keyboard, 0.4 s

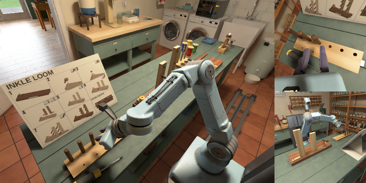R -116 486 318, -73 65 19, 27 3 96, 29. Camera 601, 3 65 76, 100 -5 0

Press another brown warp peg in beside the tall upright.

> a15 f12 w1 i1 q2
